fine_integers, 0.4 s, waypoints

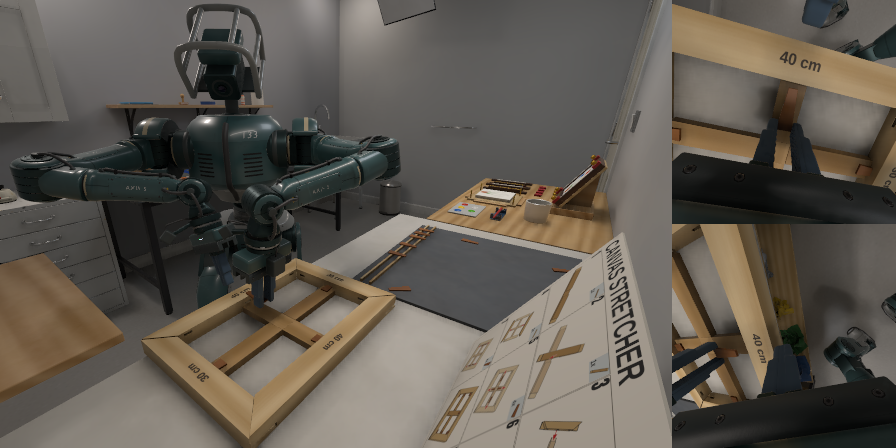R 383 27 49, 23 27 -93, -60 -71 -36, 0. L 465 122 50, -8 -8 -99, -76 65 1, 18. Base. Camera 1030 228 422, -93 7 -35, 8 100 0
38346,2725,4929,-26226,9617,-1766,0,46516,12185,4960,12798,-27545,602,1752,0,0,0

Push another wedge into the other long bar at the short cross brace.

38240,2718,3072,-26160,9766,-1787,0,46493,12196,3376,12567,-27646,595,0,21,-6,1
